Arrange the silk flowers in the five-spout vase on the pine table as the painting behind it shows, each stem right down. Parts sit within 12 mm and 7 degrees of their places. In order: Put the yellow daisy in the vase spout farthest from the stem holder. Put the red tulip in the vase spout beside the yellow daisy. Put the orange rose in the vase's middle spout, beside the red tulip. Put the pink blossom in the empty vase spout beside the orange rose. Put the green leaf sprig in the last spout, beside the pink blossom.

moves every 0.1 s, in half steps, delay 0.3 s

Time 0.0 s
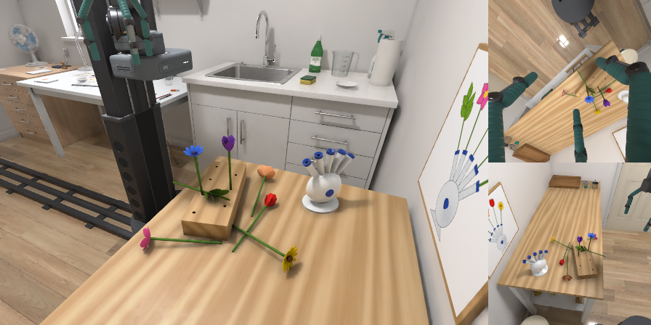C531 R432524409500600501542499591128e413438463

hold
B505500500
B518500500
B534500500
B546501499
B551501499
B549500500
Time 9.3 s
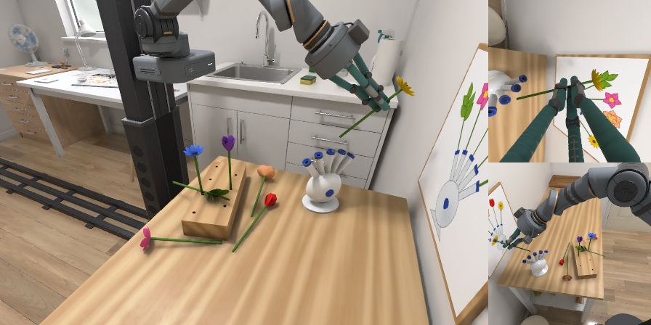C531 R582546389579561491555437555010e483474428

R516524516496492488500
R501516504
R494508498
hold
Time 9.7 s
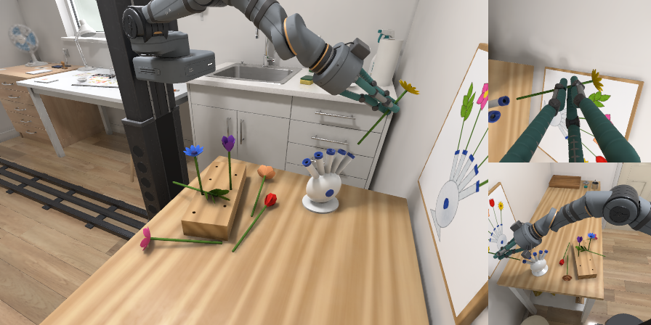C531 R590550396586551495542435563010e483485429

hold
R491510495
R482520490
R479524488
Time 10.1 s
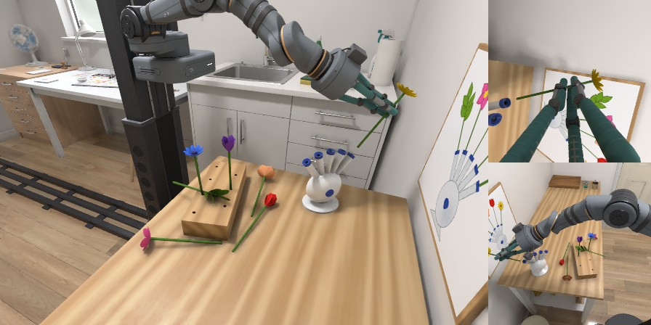C531 R589552396587550496541434564010e482488428

R482526491
R481528493
R479530495
R473534493
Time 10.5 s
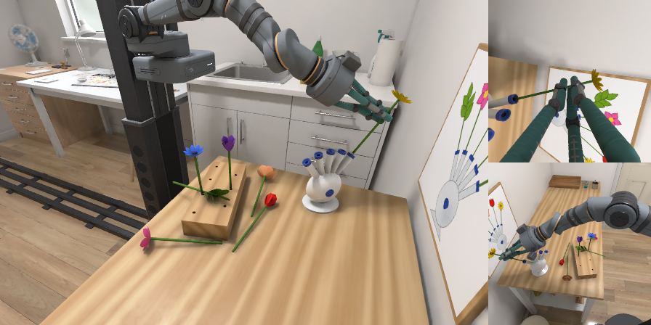C531 R585556393587550496541434564010e480492427

R470540494
R475538493
R479532493
R487518495
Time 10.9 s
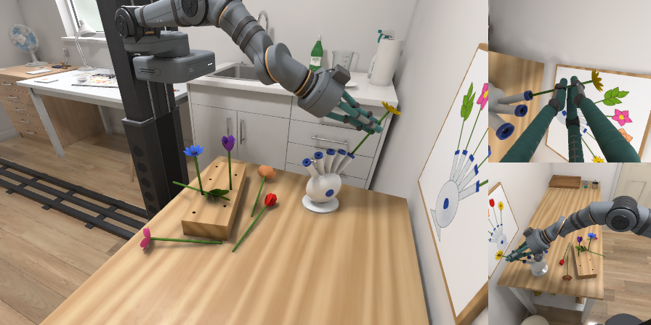C531 R580564392587550496541434564010e476497426

hold
R498504499501502503500
R498504499
hold
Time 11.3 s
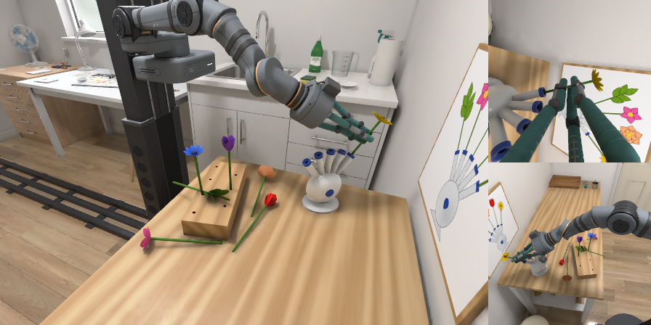C531 R577568391587549496540434564010e474500425

R498504499499500502519
hold
hold
R500498500
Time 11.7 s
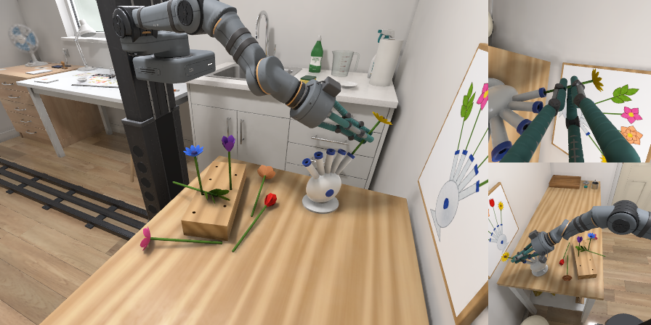C531 R577568392587550496541434563011e474500426

hold
hold
hold
hold
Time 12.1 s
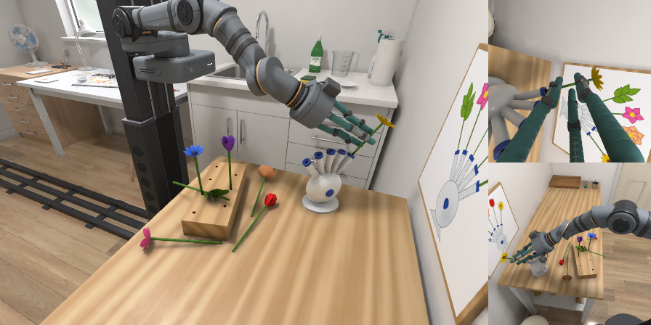C531 R577568391586550495542435563029e474499425

R479488499504502501500
R458476498508504503500
R446470491516510508500
R447472488528516512500
R455480484531518515500
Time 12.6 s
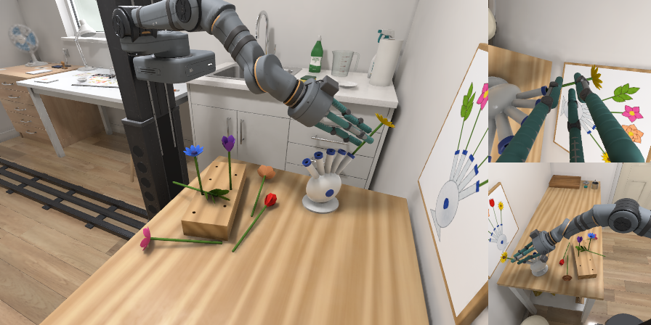C531 R574567391586551495543434562029e473498426

R461486484530520517500
R464490483530522517500
R464492483530522517500
R464496483528522516500
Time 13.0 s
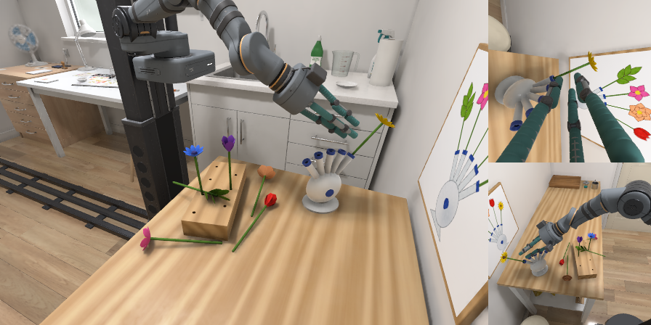C531 R562561388580560495557428540029e468482424

R465498484528524516500
R467500484526526516500
R467502484526526518500
R465506484524526517500
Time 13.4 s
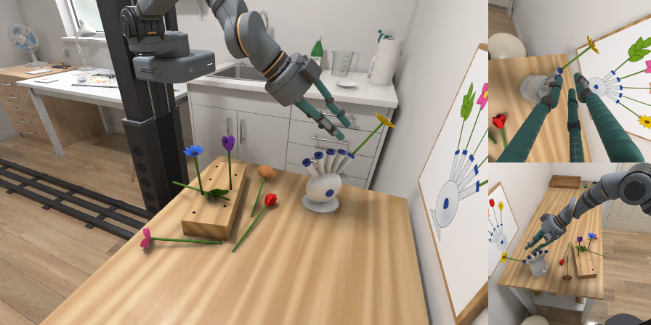C531 R555560385573568496568429517029e469475422

R465508484524526517500
R465510484524528517500
R465510484522530516500
R465514484520530516500
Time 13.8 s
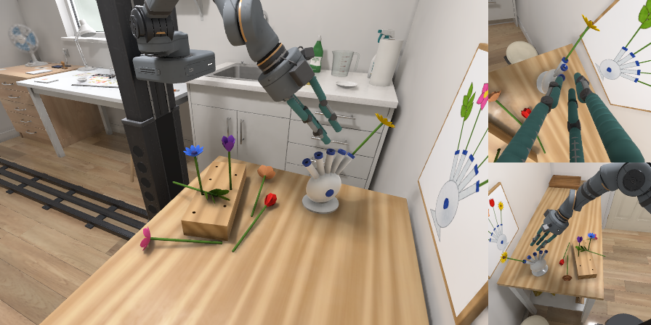C531 R548560382564577497576436490029e471468421

R465516484519530517500
R465518484519530517500
R465520484519532517500
R465524484517532517500
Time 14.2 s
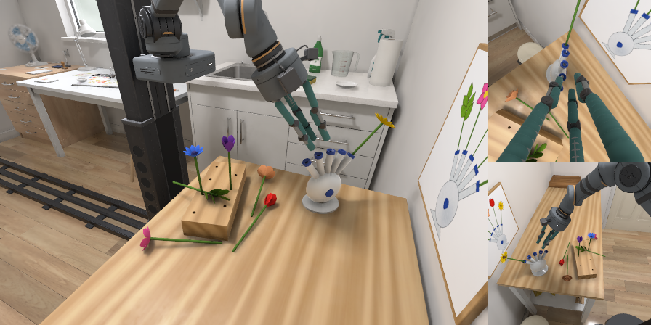C531 R540563378552585497578451460029e473466419

R465526484516532516500
R465526484514534515500
R465528484513534517500
R465532484513534517500
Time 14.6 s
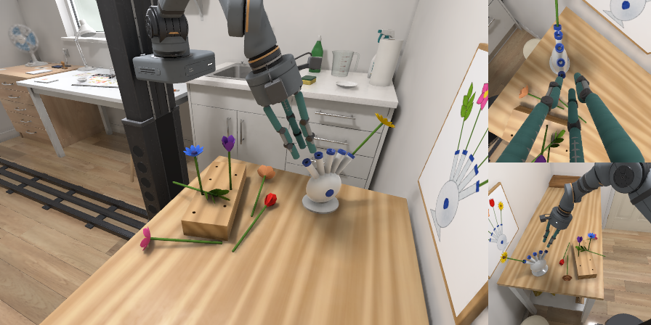C531 R532568374541591498570467437029e476468417

R468534482511534517500
R465534484511534517500
R465536484509534516500
R465540484507534515500
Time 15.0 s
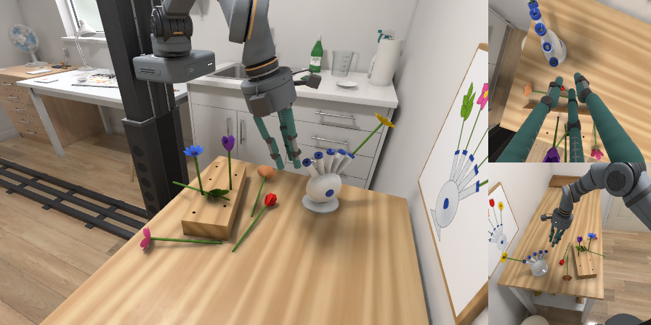C531 R525574371530595498555481419029e478472415

R465542484507534517500
R465544484507536517500
R465548484505536517500
R465552484503536516500
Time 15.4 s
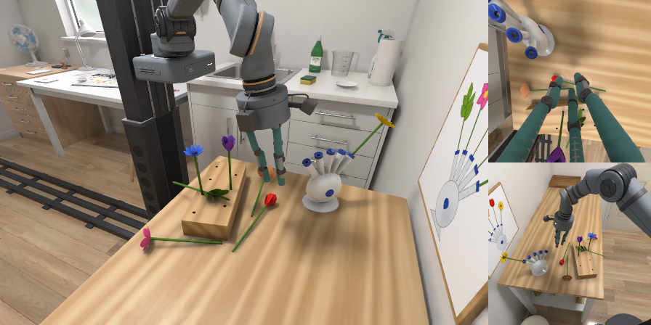C531 R517583367518598499534493406029e481478412

R465554484503534516500
R471550486501528515500
R479544488500522511500
R489532494500514506500
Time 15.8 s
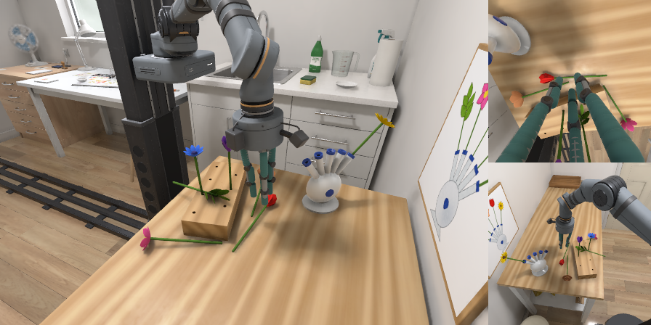C531 R510594364506600500509500400029e483489409

R494520498
R500508500
R500504500
hold
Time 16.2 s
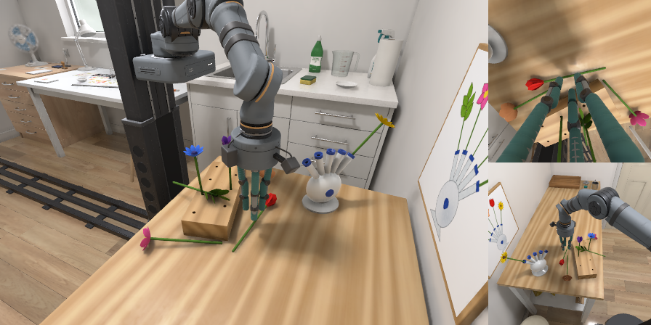C531 R507601363500600500497500400029e484496407

hold
hold
R507516505
R513532507
R511542504
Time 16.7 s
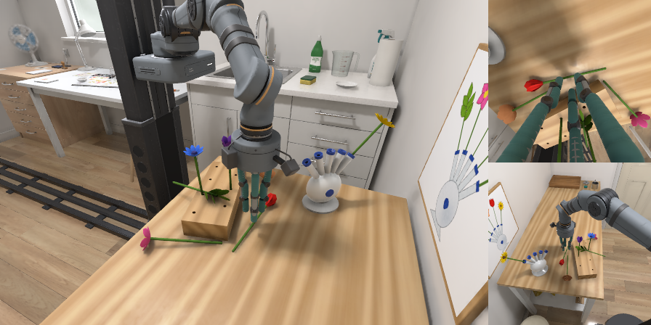C531 R507602363500600500497500400029e484497407

R504540499
R500530500
R500516500
hold
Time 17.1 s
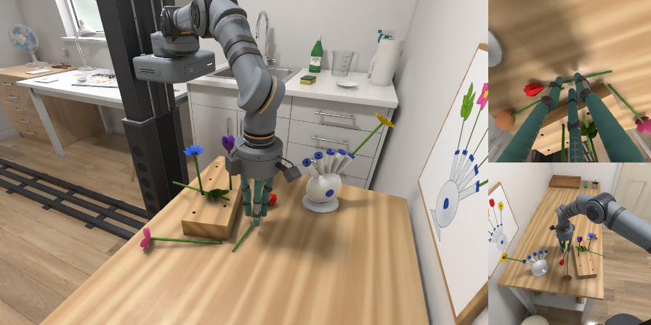C531 R509608363500600500498500400029e486503407

hold
R500500500
R500500500500500500480
hold
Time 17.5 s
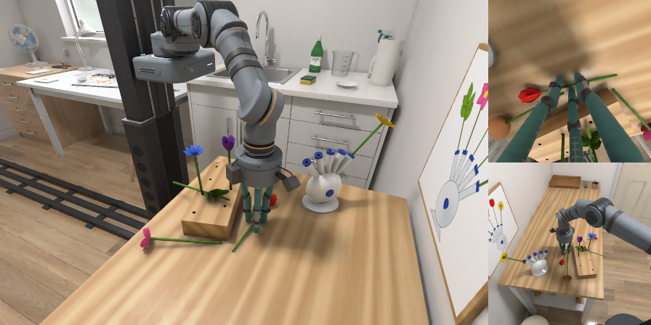C531 R509611363500600500497500400029e486505407

hold
hold
hold
hold
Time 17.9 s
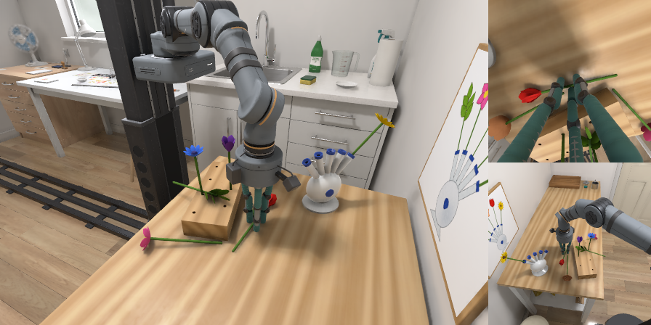C531 R509611363500600500497500400019e486505407

hold
R500500500500500500497
hold
hold
hold
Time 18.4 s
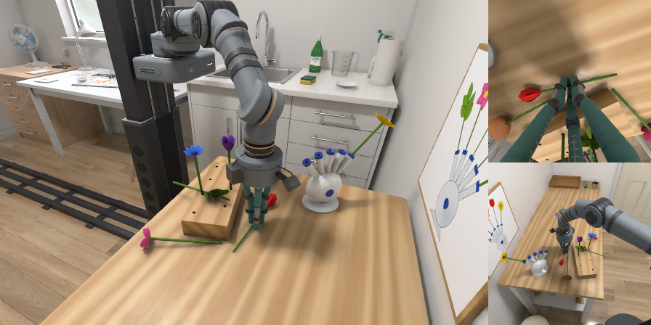C531 R509611363500600500497500400011e486505407

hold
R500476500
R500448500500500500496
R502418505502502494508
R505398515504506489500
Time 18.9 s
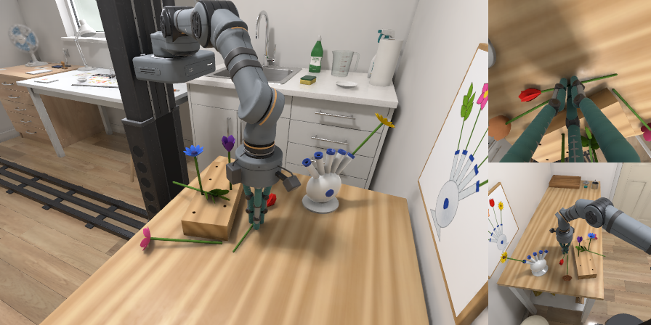C531 R508611364500600500497500400010e486503407

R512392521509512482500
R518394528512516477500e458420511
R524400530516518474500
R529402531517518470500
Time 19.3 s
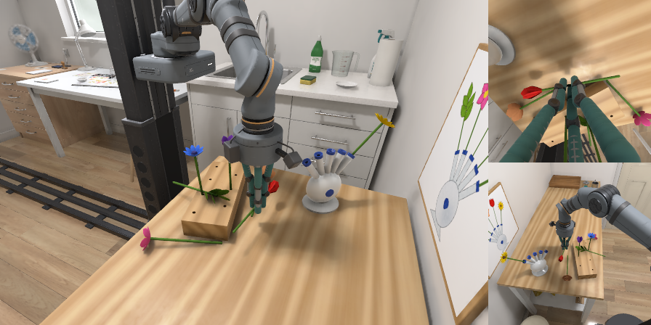C531 R509596364504600500495500400012e484490409

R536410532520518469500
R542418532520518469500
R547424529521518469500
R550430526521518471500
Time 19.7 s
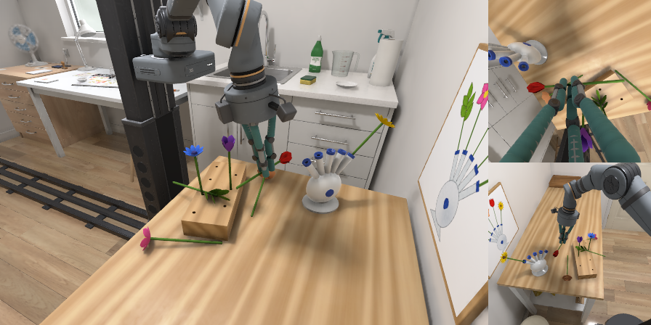C531 R514574370523597507484511402011e476474412

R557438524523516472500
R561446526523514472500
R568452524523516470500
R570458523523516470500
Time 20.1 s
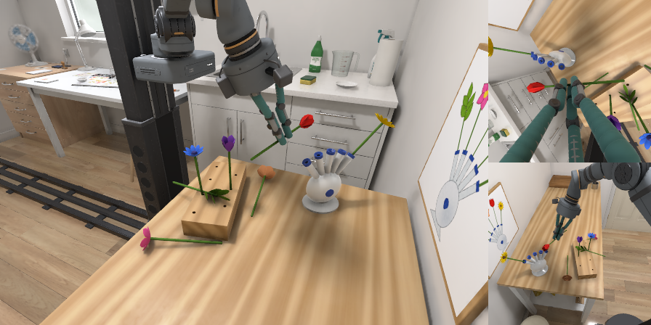C531 R525555377547587516474531409011e471467415

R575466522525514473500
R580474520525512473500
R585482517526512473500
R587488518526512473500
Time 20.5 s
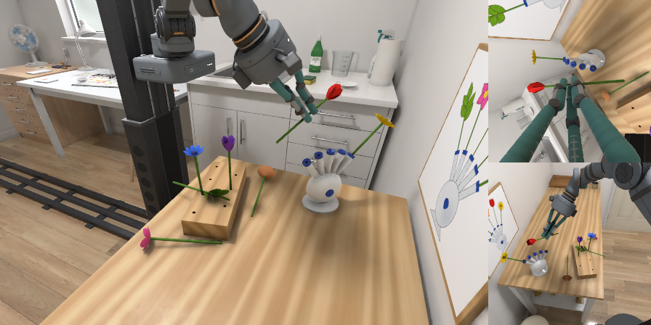C531 R540546382566571523473552419011e472468414

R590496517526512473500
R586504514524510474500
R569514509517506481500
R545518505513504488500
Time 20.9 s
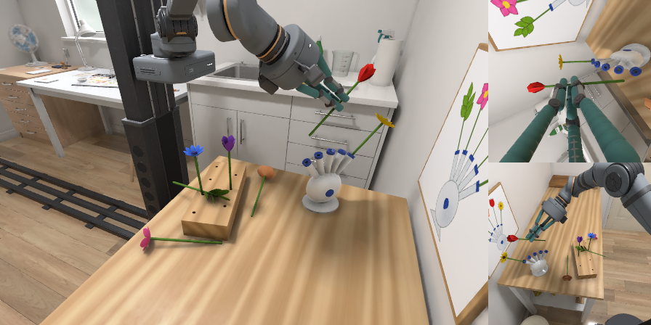C531 R558542386580552529478571433011e479477411

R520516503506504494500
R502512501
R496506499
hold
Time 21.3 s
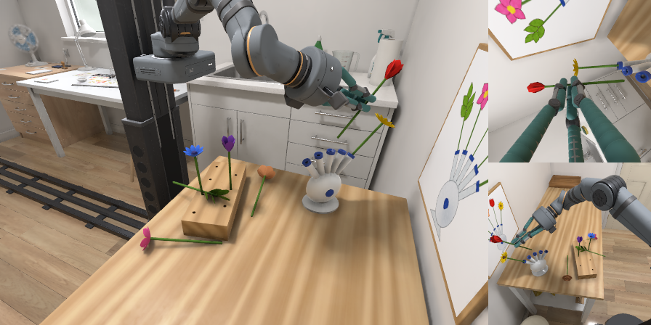C531 R571545388587538532485581444010e484487410

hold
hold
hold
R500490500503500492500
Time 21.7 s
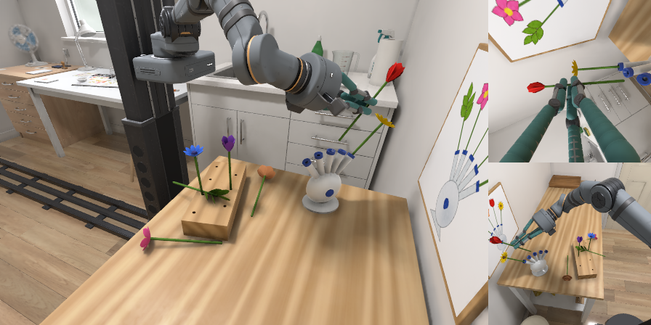C531 R571546388587538531485581444010e484487410

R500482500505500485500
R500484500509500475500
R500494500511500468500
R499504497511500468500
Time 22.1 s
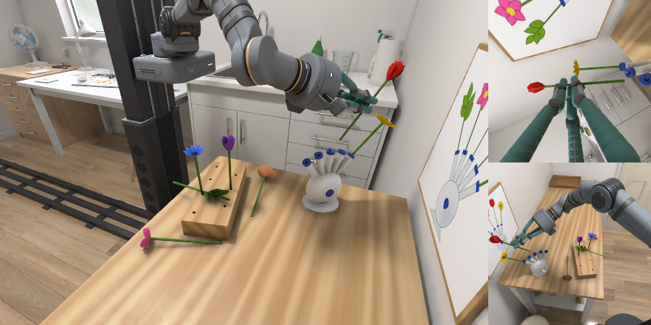C531 R571544388589534531488582445010e484487410

R495512496511500474500
R494514498507502486500
R494516500502502494500
R497510501
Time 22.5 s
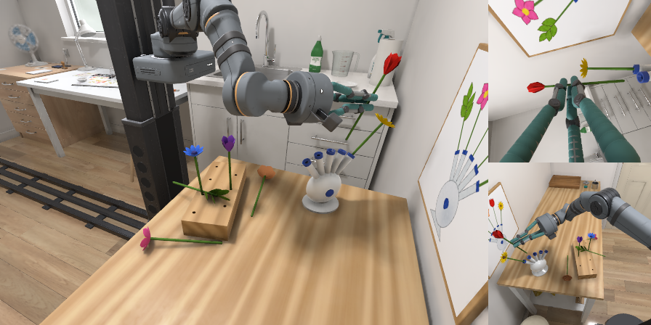C531 R571544387594511533507587452010e482501405

hold
hold
R500500500
hold
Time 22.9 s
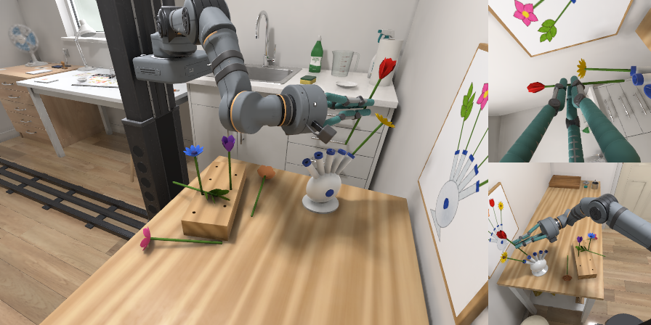C531 R570546387594508532509588452010e481503405

hold
R498512499
R494524500
R492530499
R491530497
R489534496
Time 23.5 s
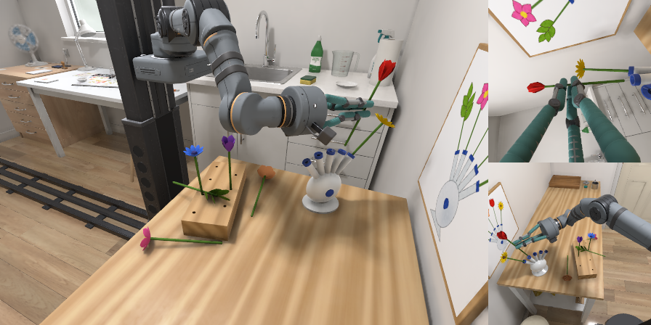C531 R570548387594508532509587452010e481504405

R484542497
R484548497
R485546495
R489534496500500500500
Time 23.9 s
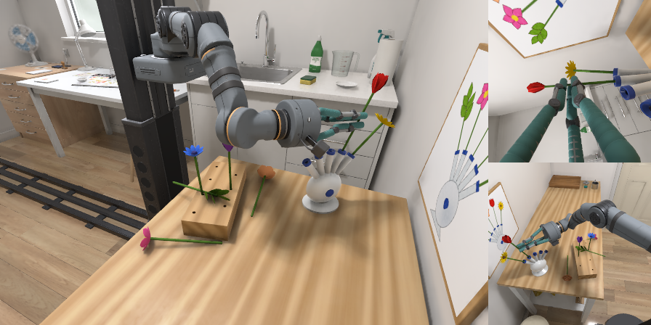C531 R567556387594508532509587452010e479512404

R492522497
hold
R500504500
hold
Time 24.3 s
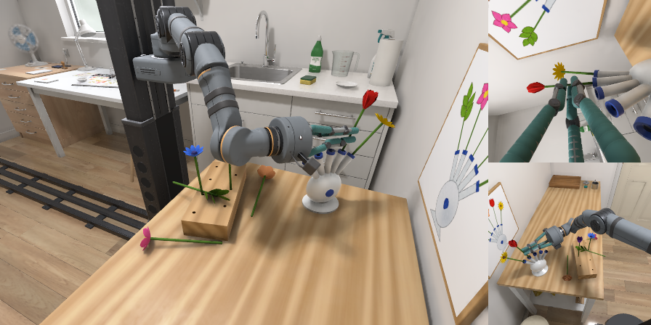C531 R565564386594508532509587452010e477521404

hold
R500500500500500500519
hold
hold
hold
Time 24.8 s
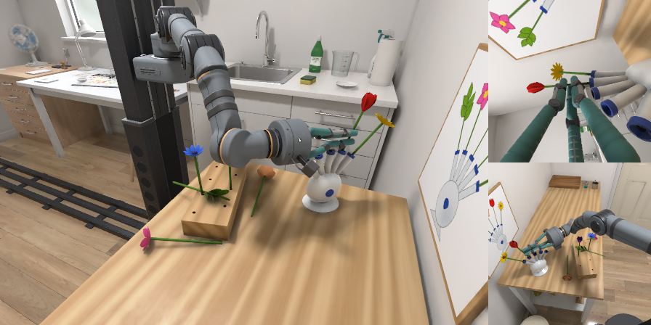C531 R565564386594508532509587452011e477521404

hold
hold
hold
hold
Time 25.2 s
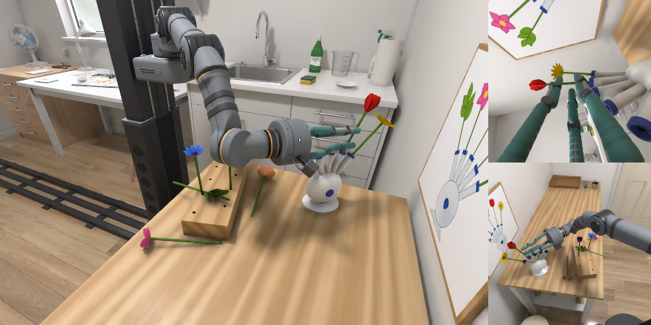C531 R565564386594508532509588452030e477521404

R480496495498500499500
R462492489496500501500
R453484488490500505500
R457474495485502507500
R462468506480502510500
R464468511476500513500
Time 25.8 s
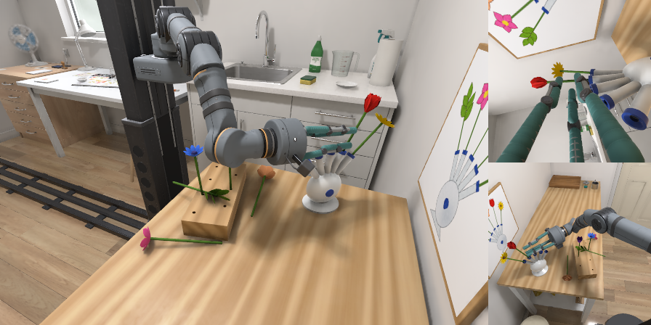C531 R561564385594508532509587451030e475519403

R462468512471498517500
R462470512468498518500
R462474516468496518500
R464480517467496520500e480410531
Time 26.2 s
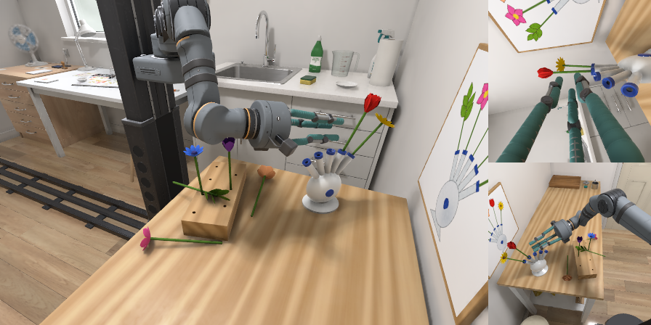C531 R552558385594520528502579439030e471499401

R463488515467494520500
R461494514467494520500
R461502514469492521500
R464510517469492523500
